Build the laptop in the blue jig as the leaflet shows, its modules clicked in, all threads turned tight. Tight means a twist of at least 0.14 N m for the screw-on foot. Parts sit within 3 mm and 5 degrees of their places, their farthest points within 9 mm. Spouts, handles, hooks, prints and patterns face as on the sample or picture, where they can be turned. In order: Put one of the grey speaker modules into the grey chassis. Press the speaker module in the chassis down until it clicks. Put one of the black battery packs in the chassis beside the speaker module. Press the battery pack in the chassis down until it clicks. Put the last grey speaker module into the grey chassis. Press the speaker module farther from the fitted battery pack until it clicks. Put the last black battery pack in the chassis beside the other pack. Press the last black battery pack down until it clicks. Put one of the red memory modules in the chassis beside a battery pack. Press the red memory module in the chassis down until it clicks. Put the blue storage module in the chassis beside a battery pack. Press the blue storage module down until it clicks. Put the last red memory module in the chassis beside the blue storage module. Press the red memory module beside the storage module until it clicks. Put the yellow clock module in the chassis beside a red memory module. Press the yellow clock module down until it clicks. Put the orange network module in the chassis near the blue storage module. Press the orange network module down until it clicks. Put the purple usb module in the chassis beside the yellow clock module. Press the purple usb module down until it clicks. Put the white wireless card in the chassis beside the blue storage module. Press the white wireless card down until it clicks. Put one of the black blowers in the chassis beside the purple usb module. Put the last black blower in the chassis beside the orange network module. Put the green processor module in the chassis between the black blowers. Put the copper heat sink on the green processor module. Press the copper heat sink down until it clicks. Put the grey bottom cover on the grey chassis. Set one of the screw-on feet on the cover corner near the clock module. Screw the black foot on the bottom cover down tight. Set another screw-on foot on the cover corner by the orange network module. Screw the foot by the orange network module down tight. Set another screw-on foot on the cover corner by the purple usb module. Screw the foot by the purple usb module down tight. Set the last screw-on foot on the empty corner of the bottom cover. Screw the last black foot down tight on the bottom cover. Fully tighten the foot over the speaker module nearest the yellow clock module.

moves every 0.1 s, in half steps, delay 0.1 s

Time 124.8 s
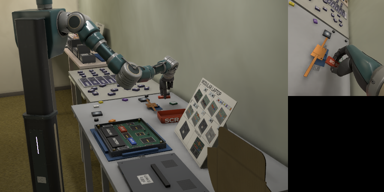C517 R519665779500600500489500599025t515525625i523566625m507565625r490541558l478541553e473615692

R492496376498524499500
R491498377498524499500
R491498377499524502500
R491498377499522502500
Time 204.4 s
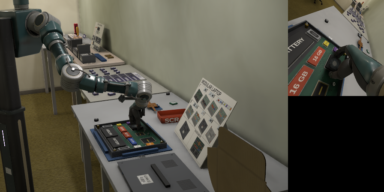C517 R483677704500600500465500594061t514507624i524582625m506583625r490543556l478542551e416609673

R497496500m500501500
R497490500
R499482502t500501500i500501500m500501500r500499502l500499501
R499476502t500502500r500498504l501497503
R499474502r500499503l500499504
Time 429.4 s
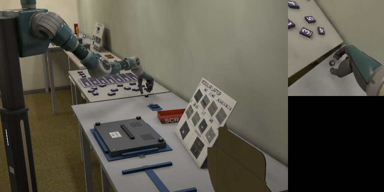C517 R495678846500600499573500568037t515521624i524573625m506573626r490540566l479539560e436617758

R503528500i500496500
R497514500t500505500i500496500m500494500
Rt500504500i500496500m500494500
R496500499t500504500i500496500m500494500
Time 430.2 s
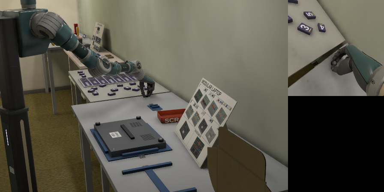C517 R496682847500600500573500568018t515529625i524563625m506562626r490540566l479539560e436617760

Ri500497500
Rt500507499i500500499m500497499l500500499
Rt501513498i499498499m500495499r500500497l500500498
Rt501510498i499499499l501500497
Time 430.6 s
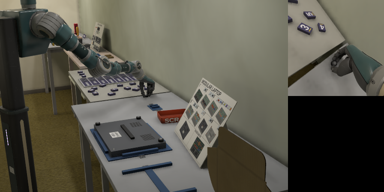C517 R496682846500600500573500568018t515530624i524563625m506562625r490540566l479539559e436617760

Rt501509498i499497499r500500497
Rm499495498r500500497l501501497
R497500500t500508498i500496499r500500497
Rm500495498r500500497l500500498
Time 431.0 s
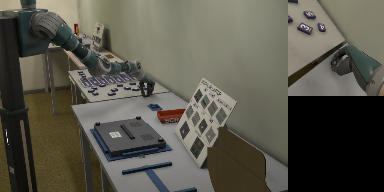C517 R496682846500600500573500568017t516530624i523563625m506562625r490540562l479540555e436617760

Rt500509498r500500497l500500498
R497498500t500510498i499495499m500494498l500500498
R497488500r500501497l500501498
R498470499i499496499l500501498
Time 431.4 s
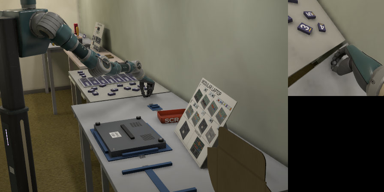C517 R496681847500600499573500568016t515530625i524562625m506561625r490540559l479540553e436617760

R498440499
R500420490
R508422458r499501499l500501499
R517444421
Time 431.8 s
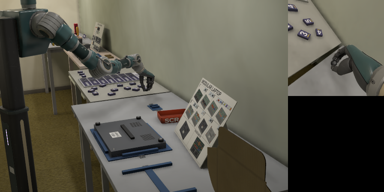C517 R496668844501600500573500568016t515530625i524563625m506561625r490541557l479541552e438618754

R526470395
R526484388500498500500t500510497r500502499
R526496385e518510399
R525498386500498500500
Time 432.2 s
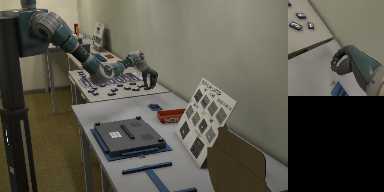C517 R502664822501600500573500569016t515531624i524563625m506561625r490543556l478541551e442622734

R528500386
R528498386
R526500385500498500500
R525498386
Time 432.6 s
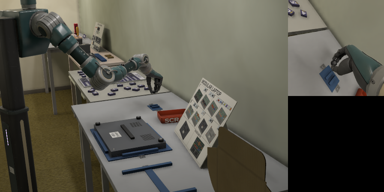C517 R508664799501600500572499570016t515531624i524563625m506561625r490543556l478541551e443622714

R525500386500498500500
R523498385
R519500384500498500500
R515498383
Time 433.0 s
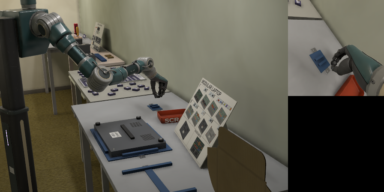C517 R513664776501600500571499571016t515531624i524563625m506561625r490543556l478541551e442617696

R510498382
R506498381499498502500
R500500382
R497498382500498500500
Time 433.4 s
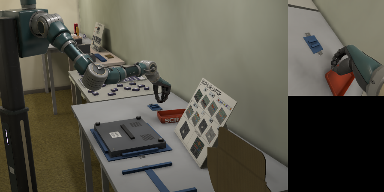C517 R515664753500600500570500572016t515531624i524563625m506561625r490543556l478541551e439609678

R492498383
R486498381
R480500381498498499500
R475498382
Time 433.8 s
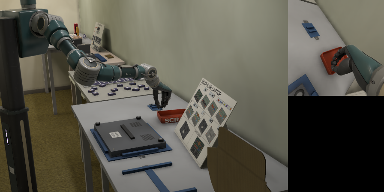C517 R513664729501600500569499573016t515531624i524563625m506561625r490543556l478541551e432599663

R470500384
R465500384
R460500388499498502500
R455500390
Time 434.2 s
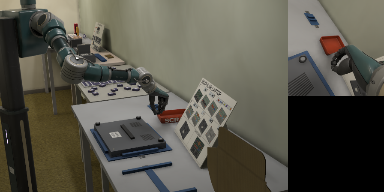C517 R507664706501600500568499573016t515531624i524563625m506561625r490543556l478541551e419596653

R451500391m500493497
R447500393
R442500397498498499500
R441500398e431516493
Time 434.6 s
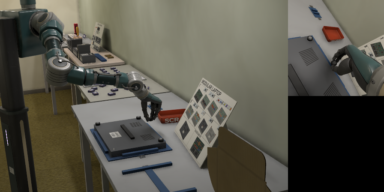C517 R497664685501600500567499574016t515530624i524563625m506561625r490543556l478541551e404597649

R440500400499498502500e436522503
R438500401499498502500e443528510
R440500403e450526511
R439502404500498500500
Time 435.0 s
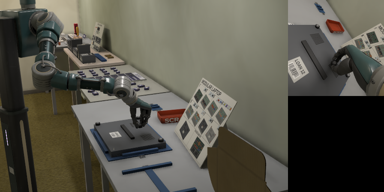C517 R486663664501600500566499575016t515530624i524562625m506561625r490543556l478541551e391601650

R440500403499498502500e469510506
R438500401499498502500e478510508
R440502403499498502500
R442506407
